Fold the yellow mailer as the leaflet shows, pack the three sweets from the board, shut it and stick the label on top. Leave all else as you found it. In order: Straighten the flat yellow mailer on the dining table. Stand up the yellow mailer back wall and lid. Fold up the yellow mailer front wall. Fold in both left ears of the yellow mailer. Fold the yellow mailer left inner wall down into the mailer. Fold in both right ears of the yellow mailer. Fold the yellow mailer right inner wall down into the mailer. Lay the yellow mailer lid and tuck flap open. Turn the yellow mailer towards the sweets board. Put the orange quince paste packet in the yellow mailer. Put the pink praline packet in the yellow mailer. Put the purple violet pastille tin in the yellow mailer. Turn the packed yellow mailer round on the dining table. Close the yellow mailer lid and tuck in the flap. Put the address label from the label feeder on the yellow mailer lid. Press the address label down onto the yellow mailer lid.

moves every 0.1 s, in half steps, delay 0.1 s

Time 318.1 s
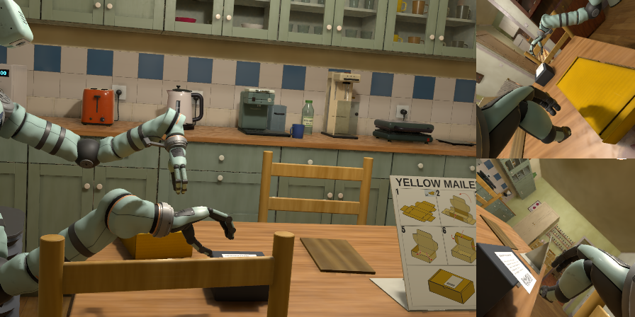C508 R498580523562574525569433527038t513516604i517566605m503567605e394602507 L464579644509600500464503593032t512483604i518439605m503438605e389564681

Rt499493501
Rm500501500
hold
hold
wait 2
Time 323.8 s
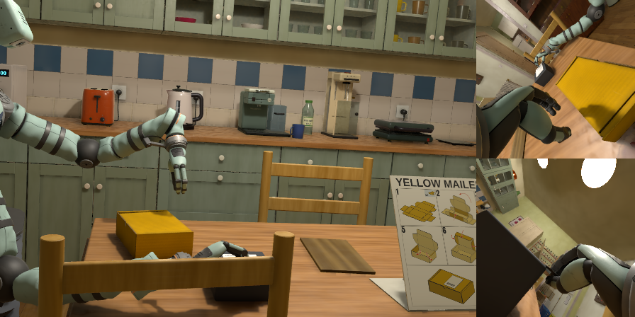C508 R512594529581550532546413518000t513534603i517546605m503547604e395605519 L464579645510600501464503593033t512484604i518438605m503438605e389564682

R497466503t501509497i500492497m500497499
R497454505m500497499
R496446507m500496499
R496444507
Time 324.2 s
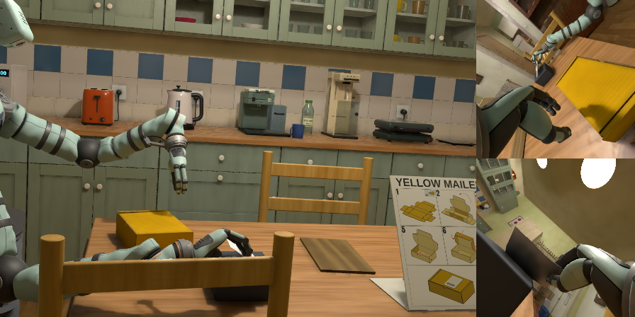C508 R512587529581550532546413518000t513537603i518545605m503546604e396604516 L464579645510600501464503593033t512484604i518438605m503438605e389564682

R496444507
R496444507t501508497i499492497e519494507
R496444507500500498500
R496450507
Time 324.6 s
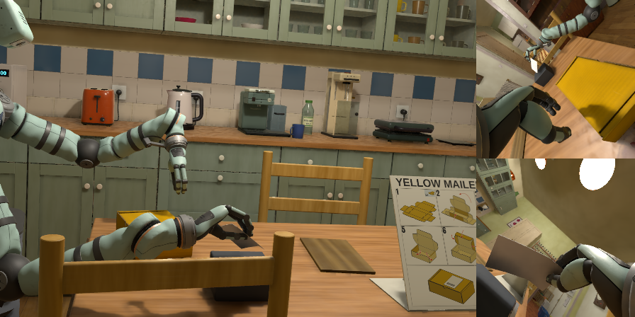C508 R511575531581550532546413518000t513536603i518545605m503546605e399602516 L464579645509600501464503593033t512484604i518438605m503438605e389564682

R497466503
R498484501
hold
hold
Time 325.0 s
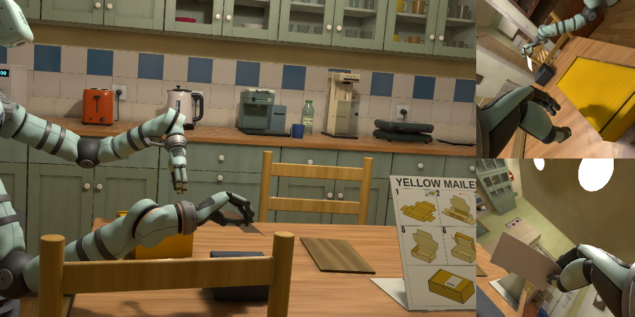C508 R511570532581549532546413518000t513536603i518544605m503546605e401601516 L464579645510600501464503593033t512484604i518438605m503438605e389564682

Rm501496498
hold
hold
B500504496
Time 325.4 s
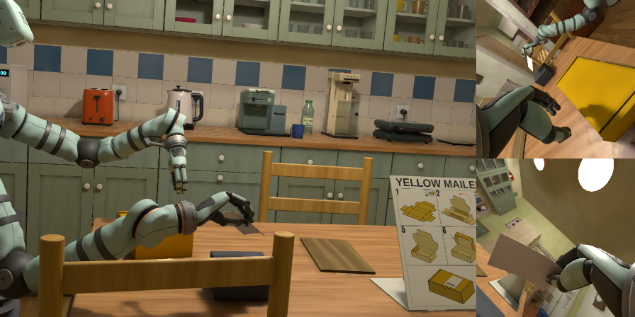C508 R511570532581549532546413518000t513536603i518544605m504546605e401601516 L464579645510600501464503593033t512484604i518438605m503438605e389564682

B500511490
B500518483
R494492507 B500525476
B500532469
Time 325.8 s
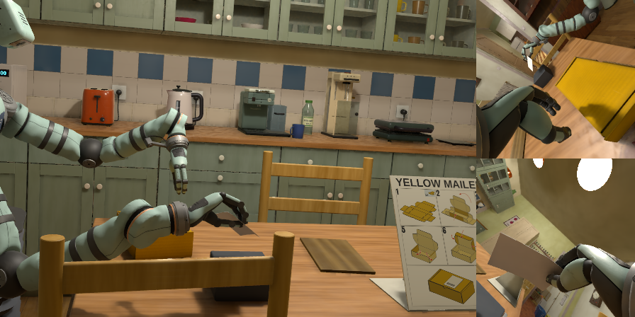C508 R507570530582549529546413516000t513536603i518544605m504546605e398601518 L465579644509600501467502594033t512484604i518438605m503438605e390564684

B500539462
B500545456
B501550452
B501555447
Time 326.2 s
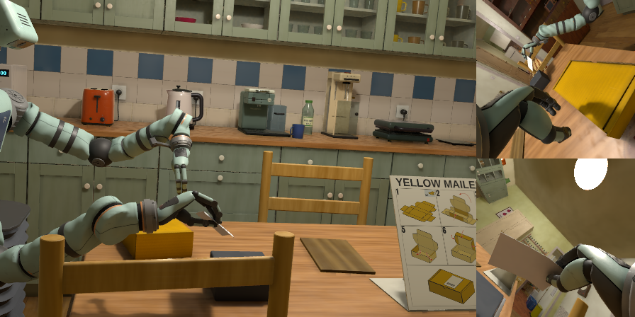C508 R494570525585549518548413510000t513536603i518544605m504546605e385602526 L466579644510600499479503598033t512484604i518438605m503438605e397564692

B501559443
B502562439
B503566436
B502568434
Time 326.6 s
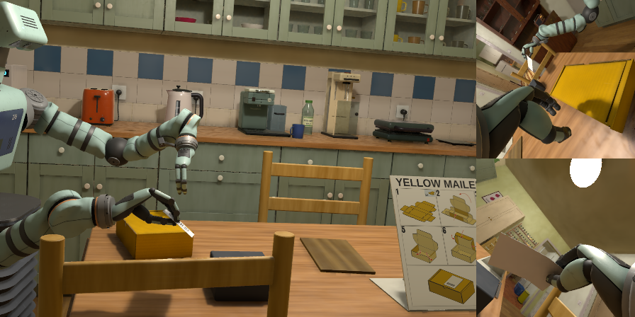C508 R473570521587549502549413501000t513536603i518544605m504546605e367601542 L467579643509600498497503600033t512484604i518438605m503438605e408564703

B502569433
B503570433
Ri499493497m500495497 B503570433
B502568433
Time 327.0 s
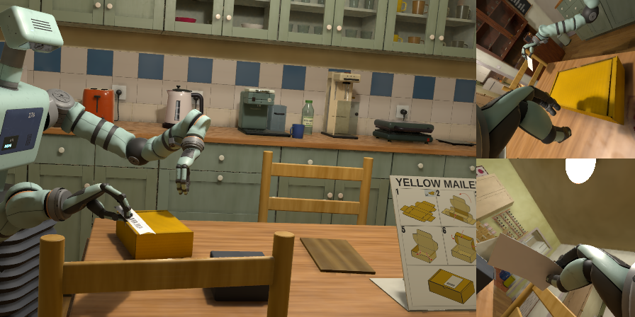C508 R450570522586549484548413491000t513536603i518544605m504546605e350601564 L469579643509600496518503598033t512484604i518438605m503438605e423564713

B502566435
B502564438
B502560441
B502556445
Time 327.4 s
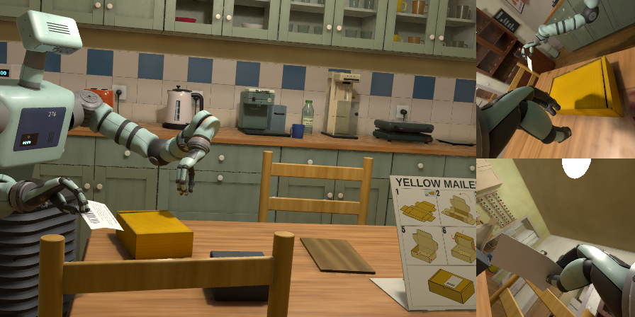C508 R428570527581549467546413482000t513536603i517544605m504545604e338601588 L471579641508600494537503593033t512484604i518438605m503438605e440564719

B501552450
B500547455
B500541461
B500534467
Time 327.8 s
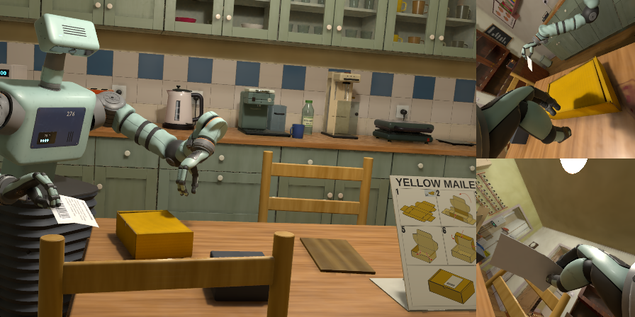C508 R412570534575549455542413475000t513536603i517544605m504545604e332601609 L472579640506600493551503586033t512484604i518438605m503438605e454564722

B500527473
B500520480
B500513487
B500506494
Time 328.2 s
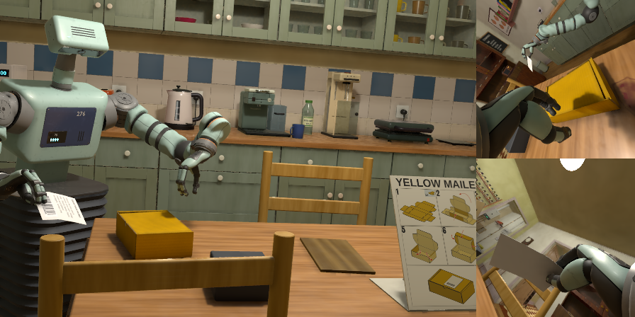C508 R405570538571549450540413472000t513536603i517544605m504545604e331601620 L473579639506600492557503582033t512484604i518438605m503438605e461564722

hold
hold
Re482494489
R500494503e436480466
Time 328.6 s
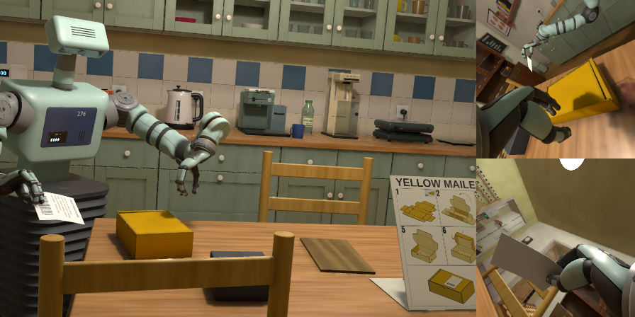C508 R404570538571549450540413471000t513536603i517544605m504545604e330601621 L472579639506600493558503581033t512484604i518438605m503438605e462564722

Re408462449
Re412452448
R497498503e430450453
R500498503e449454462
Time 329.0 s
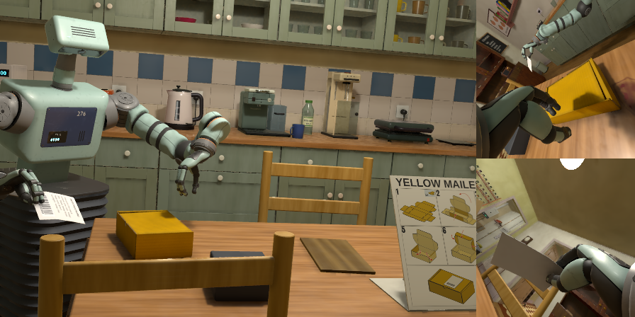C508 R404570537571549449540413471000t513536603i517545605m504545604e314595613 L472579639506600492558503581033t512484604i518438605m503438605e462564722

Re465460470
Re474466475
Re481470479
Re487474482
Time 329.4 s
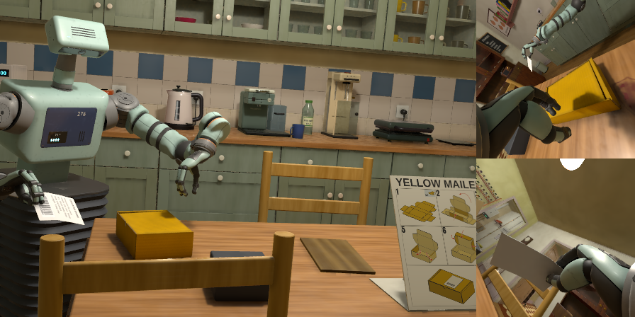C508 R404570538571549449540413472000t513536603i517544605m504545604e304586606 L472579639506600493558503581033t512484604i518438605m503438605e462564722

Re489476485
Re489476485
Re491476484
R498496504e492476485
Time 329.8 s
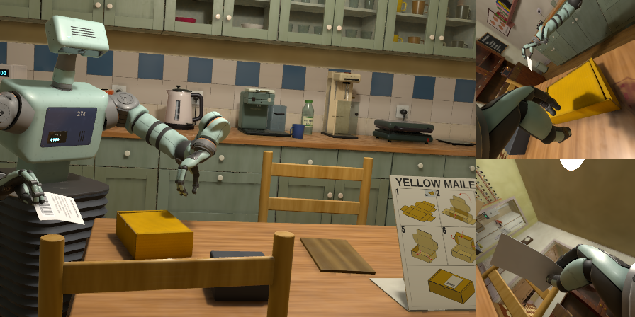C508 R404570538571549449540413472000t513536603i517545605m504545604e301580603 L472579639506600493558503581033t512484604i518438605m503438605e462564722

R513496529500504500500e499490493
R535496568500510500500e515516505
R548496591500514500500e533538516
R552496599500516500500e547548522
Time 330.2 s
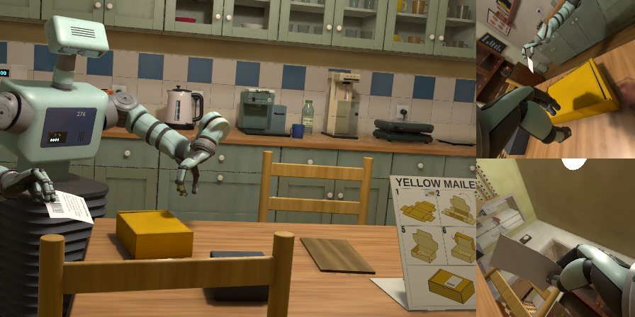C508 R409570547568549446539413470000t513536603i517545605m504545604e300579602 L472579639506600493558503581033t512484604i518438605m503438605e462565722

R552498599500516500500e561554528
R551500597500516500500e572560537
R551498597499516499500e581558545
R551498597499516499500e587554554
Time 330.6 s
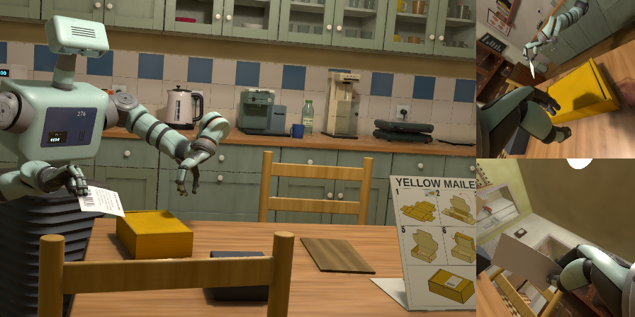C508 R420571568561549437534413465000t513536603i517545605m504545604e313591609 L472579639506600493558503581033t512484604i518438605m503438605e462564722

R551498597500514500500e590548564
R552498596500516500500e592540568
R551498594500516500500e590528572
R549498596500516500500e585516569
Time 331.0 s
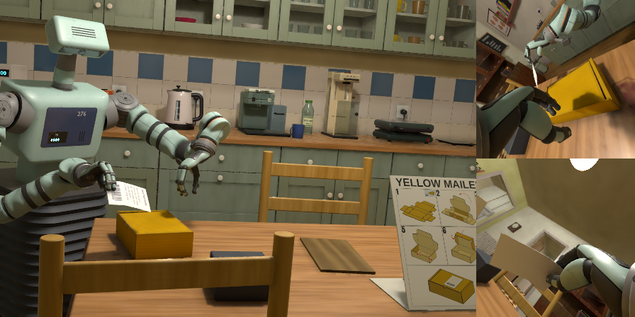C508 R432571589552549430529413461000t513536603i517545605m504545604e332602623 L472579639506600493558503581033t512484604i518438605m503438605e462564722

R547502590500514500500e574502546
R542510578500512500500e563492524
R533522557499508499500e542490508 L496500487
R521536535497504497500e517496504 L493506466
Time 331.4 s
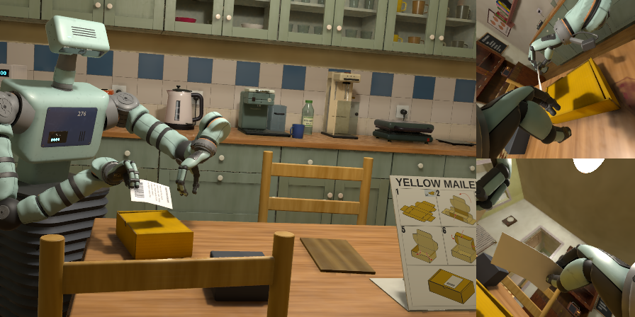C508 R442573608545548425525412459000t513536603i517545605m504545604e348604634 L473579639506600492558503582033t513484604i518438605m503438605e462564722

R511546517497502497500 L491510451
R505548509 L491510449
R501542507501500501500 L489512453500500500500
R495532510503500503500 L485514457
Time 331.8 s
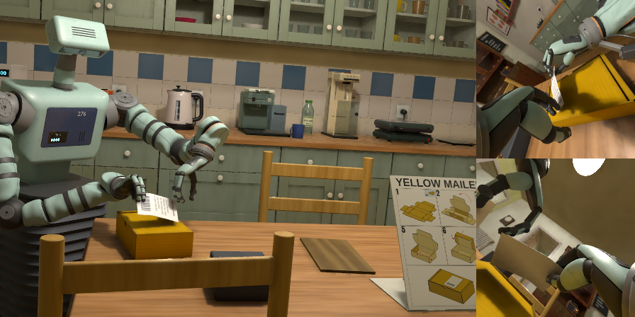C508 R444583611544546423523411460000t513536603i517545605m504545604e350604636 L471582628505600493558503581033t513484604i518438605m503438605e459562714

R492524510506500503500 L476516465
R492520510506500503500 L464522476
R494512508 L464526484
R497502506501498501500 L474528489
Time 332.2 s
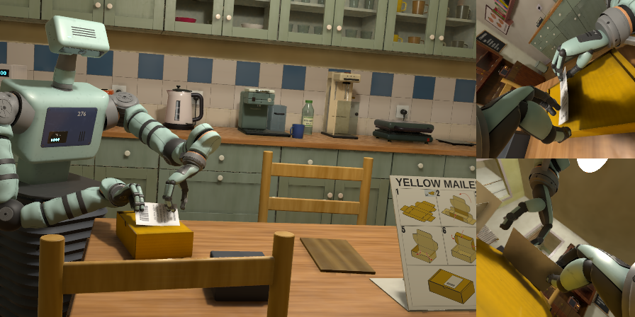C508 R443589613543550425524413457000t513536603i517545605m504545604e348606639 L466588621505600493558503581033t513484604i518438605m503438605e454561707

R499498501 L483526494
L489520497
L493516501
L494514503
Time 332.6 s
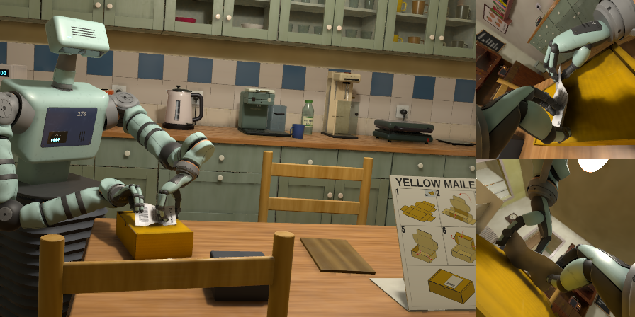C508 R443590613543550425525413457000t513536603i517545605m504545604e347606639 L463594619505600493558503581033t512484604i518438605m503438605e452565707

L496510501
L499510501t501499500
hold
Lt503498501
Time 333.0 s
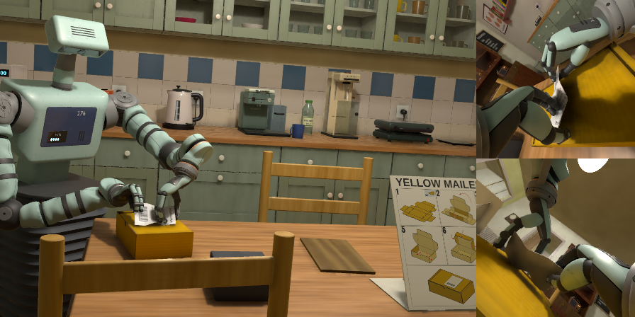C508 R443590614543550425525413457000t513536603i517544605m504545604e347606639 L462594619506600493558503581034t511485604i517438605m503438605e451565706

hold
Lt502494499i500502500m500502499
Lt502490498i500506499m500503499
R500498497
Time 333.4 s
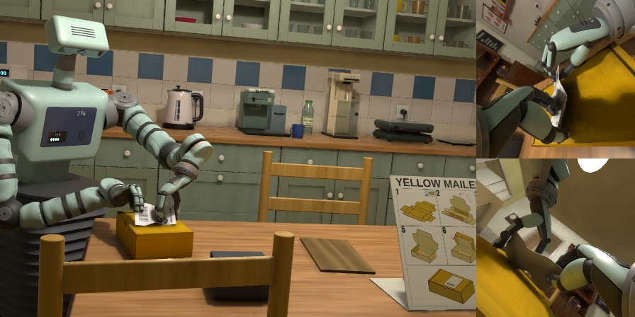C508 R443590614543550425525413457000t513536603i517545605m504545604e347606639 L462594619506600493558502581032t511484604i517439605m503439605e451565706

Lt501500501i500498501m500498501
Lt502501501m500497501
hold
hold
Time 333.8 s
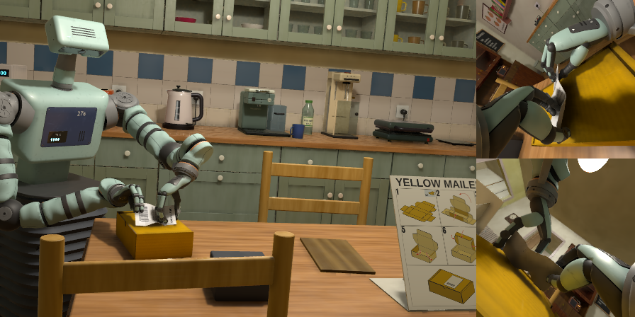C508 R443590613543550425525413457000t513536603i517545605m504545604e347606639 L462594619506600493558502581033t511484604i517440605m503438605e451565706

R500498497504498502500t501505498i500495498m500497498 L499508501506500497500t503501501i500496500m500498500
R499496496506496503500t500501500i500498500m500499500 L500506503510500493500t503502501i501495500m500497500
R497496494506494503500t500499500i500501500m500501500 Lt503503500i501493500m500497500
R497496494507492505500 L501504504
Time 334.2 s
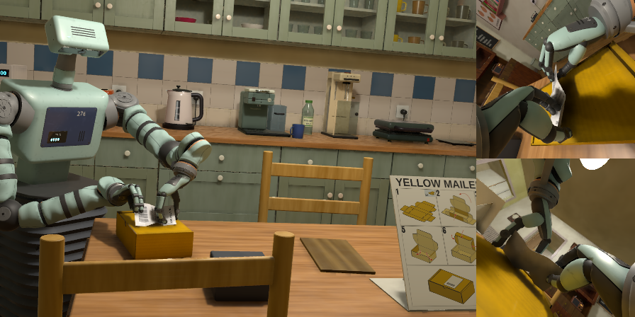C508 R443590613544553428527415455000t513535603i518545605m504545604e347606638 L462594619509600497558497581035t513486605i517439605m503437605e451564705

R497498494511486509500t500499500i500501500m500501500e491494476 L501504507t501504499i501490500m500496500
R500498494512480513500t500501500 L501504507t500503500i501491501
R500498494513476515500t500497500i500503500m500503500 L501504504t499503500i501489501m500494500
R499498496513474515500t501497500m500502500 L501504504t498502500i501489501m500497500
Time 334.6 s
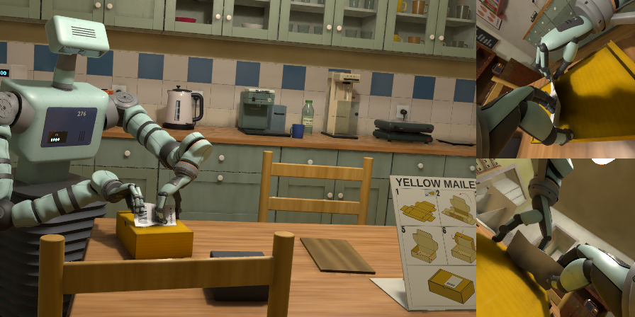C508 R443590612548562438540422452000t512535603i518547605m504546604e344605634 L463594620509600497558497581043t514489604i518435605m503433605e452564706

R500500497513472515500t501492500i500506499m500505500 L500504506t498503500i501487500m500497500
R502498496513472515500i500503500m500503501 Lt499502500i501487500
R502498496515472516500t501491501i500505501m500505501e490478450 L500504503i501489500
R500498494515472516500t501491501i500504501m500504501 Li501489500
